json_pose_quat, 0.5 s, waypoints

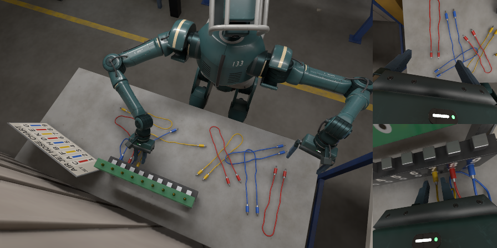R 571 -228 872, 60 1 -80, 2 -100 0, 29. L 376 427 1037, 35 -5 -93, -19 -98 -1, 110. Base. Camera 744 116 1935, -36 -18 -91, -37 93 -3
{"right": {"position": [0.571, -0.228, 0.872], "rotation": [0.001, -0.948, -0.011, -0.319], "gripper": 0.029}, "left": {"position": [0.376, 0.427, 1.037], "rotation": [0.011, 0.979, -0.093, 0.181], "gripper": 0.110}, "base": [0.000, 0.000, 0.000]}

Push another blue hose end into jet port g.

{"right": {"position": [0.496, -0.210, 0.902], "rotation": [0.077, -0.917, -0.324, -0.221]}, "left": {"position": [0.375, 0.427, 1.038]}}
